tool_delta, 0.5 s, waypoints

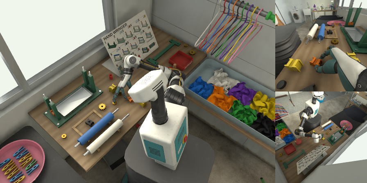R -50 1236 951, 38 79 -49, -79 1 -61, 63, tips 25 37 125, 21 76 127, 4 153 102, -17 145 97, -38 122 87. Base. Camera 1255, 0 78 62, 100 0 0

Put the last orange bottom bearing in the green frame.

R552499434500500500485t501511497i499488498m500500500r500500500l499502497
